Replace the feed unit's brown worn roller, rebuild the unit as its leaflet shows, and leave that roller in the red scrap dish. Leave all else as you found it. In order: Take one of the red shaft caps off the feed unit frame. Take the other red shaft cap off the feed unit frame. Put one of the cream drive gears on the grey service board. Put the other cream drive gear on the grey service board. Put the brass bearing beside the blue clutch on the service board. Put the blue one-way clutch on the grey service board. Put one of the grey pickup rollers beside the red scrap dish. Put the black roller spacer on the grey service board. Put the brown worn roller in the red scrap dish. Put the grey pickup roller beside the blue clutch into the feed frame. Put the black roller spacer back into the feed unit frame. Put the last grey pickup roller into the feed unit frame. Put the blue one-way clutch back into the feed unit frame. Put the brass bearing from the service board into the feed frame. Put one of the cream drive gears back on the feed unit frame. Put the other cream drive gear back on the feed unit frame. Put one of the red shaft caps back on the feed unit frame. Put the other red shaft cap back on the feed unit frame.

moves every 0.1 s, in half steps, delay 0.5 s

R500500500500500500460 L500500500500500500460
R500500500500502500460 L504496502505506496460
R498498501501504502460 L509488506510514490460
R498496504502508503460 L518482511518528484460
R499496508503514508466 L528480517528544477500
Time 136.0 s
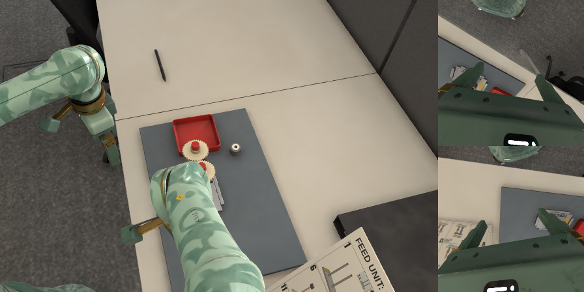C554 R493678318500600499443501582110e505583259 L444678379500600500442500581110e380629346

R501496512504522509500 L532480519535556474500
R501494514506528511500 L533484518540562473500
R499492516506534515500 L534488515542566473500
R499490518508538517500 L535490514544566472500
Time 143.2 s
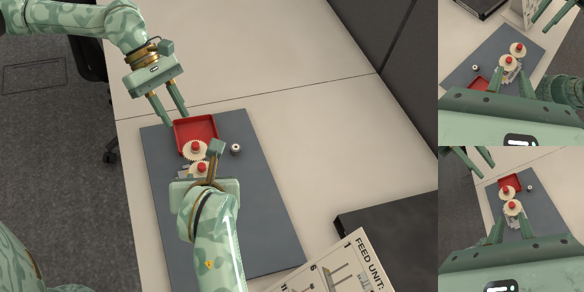C554 R499664349494571570600500508031e514644241 L485664385547571447426500433032e388631423

R499500498e521524514 Le508526514
Re521524514 L497500500e508526514
Re522522516 Le510528513
Re523522518 Le511528514
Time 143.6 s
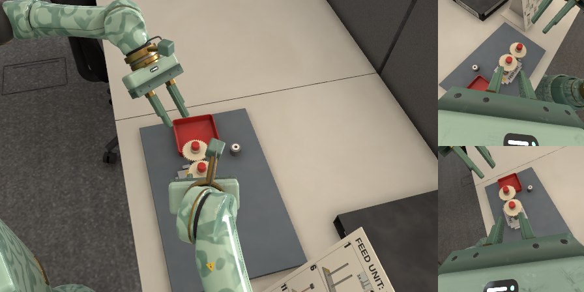C554 R499664349494571570600500508031e519649244 L485664385547571447426500433032e389637426

R500500500e523524520 Le512528513
Re520522517 Le512524513
Re516516515 L500500500e510520510
Re515512514 Le509518508
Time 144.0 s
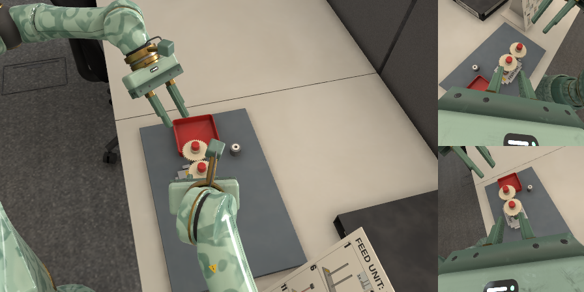C554 R499664349494571570600500508031e523654247 L485664385547571447426500433032e391643429

Re514512512 Le509516508
R500502500e513512510 Le509516508
R500502500e510510510 L499502498e508514507
Re509510508 Le506512505
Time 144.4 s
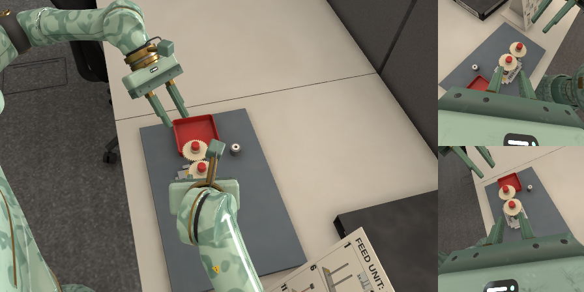C554 R499664349494571570600500508031e528658251 L485664385547571447426500433032e393648431

hold
Re506506505 Le505508504
hold
R500502500e505506506 Le505508504
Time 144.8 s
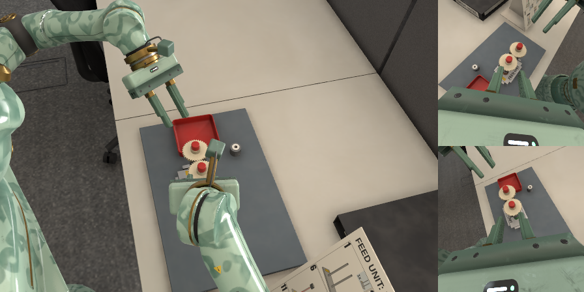C554 R499664349494571570600500508031e531660254 L485664385547571447426500433032e395651433

L500500500
hold
hold
hold
